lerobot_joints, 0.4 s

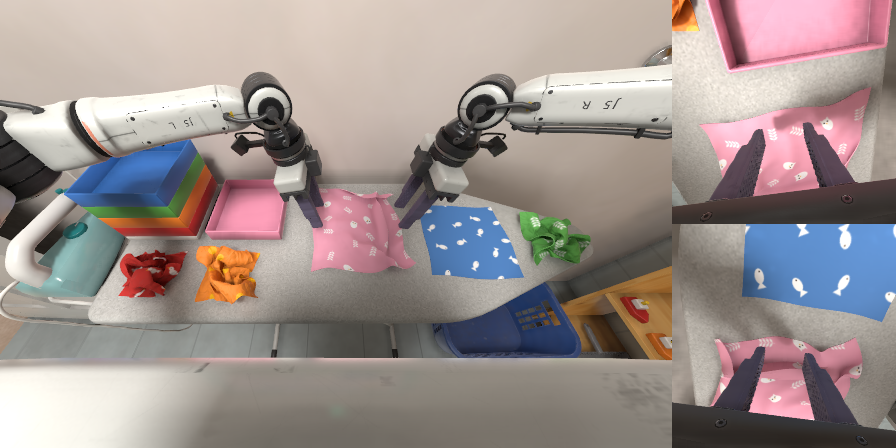R joints 107 42 -117 102 -72 62 -39, 463 -156 933, -1 22 -98, -100 -1 0, 50. L joints 87 28 -90 95 -88 77 -23, 465 44 932, 0 -21 -98, 100 -1 0, 50. Torso joints 387. Base. Head 0 55. Camera 142 0 1345, 57 0 -82, 0 -100 0
{"right_j1.pos": 107.0, "right_j2.pos": 42.1, "right_j3.pos": -117.4, "right_j4.pos": 101.8, "right_j5.pos": -72.1, "right_j6.pos": 62.4, "right_j7.pos": -38.6, "right_grip.pos": 39, "left_j1.pos": 86.5, "left_j2.pos": 27.9, "left_j3.pos": -90.2, "left_j4.pos": 95.4, "left_j5.pos": -88.4, "left_j6.pos": 77.2, "left_j7.pos": -23.5, "left_grip.pos": 39, "t1.pos": 387.1, "forward.pos": 0.0, "left.pos": 0.0, "turn_left.pos": 0.0, "pan.pos": 0.0, "tilt.pos": 54.9}

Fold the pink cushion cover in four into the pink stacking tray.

{"right_j1.pos": 103.3, "right_j2.pos": 40.0, "right_j3.pos": -119.2, "right_j4.pos": 100.9, "right_j5.pos": -75.1, "right_j6.pos": 58.3, "right_j7.pos": -37.1, "right_grip.pos": 39, "left_j1.pos": 83.3, "left_j2.pos": 26.1, "left_j3.pos": -92.3, "left_j4.pos": 93.9, "left_j5.pos": -91.8, "left_j6.pos": 73.9, "left_j7.pos": -23.2, "left_grip.pos": 39, "t1.pos": 387.3, "forward.pos": -0.1, "left.pos": 0.1, "turn_left.pos": 0.0, "pan.pos": 0.0, "tilt.pos": 54.9}
